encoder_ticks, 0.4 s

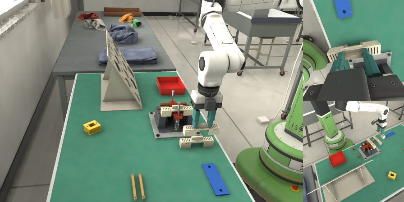R joints 34 86 -114 102 80 -68 2, 850 76 125, 0 0 -100, 93 -36 0, 43. Torso joints 525. Base. Camera 1409 638 639, -46 -74 -49, -86 50 4
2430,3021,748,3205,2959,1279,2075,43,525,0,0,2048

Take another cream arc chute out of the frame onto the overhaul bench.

2393,2944,698,3121,2900,1331,2069,33,525,0,0,2048
